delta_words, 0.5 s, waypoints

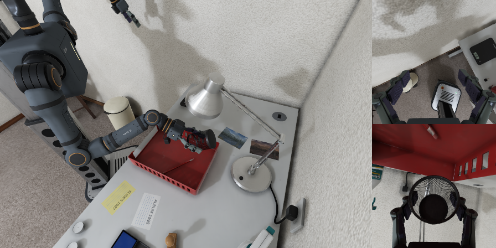R 22 611 459, 85 45 -29, 24 15 96, 77. L -323 333 1135, 35 90 26, 60 0 -80, 106. Camera 734, -5 73 68, 100 7 0

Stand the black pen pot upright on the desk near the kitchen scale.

R right 3 up 16 away 51 tipaway 31 cw 18 tipleft 7 close 6 L right 0
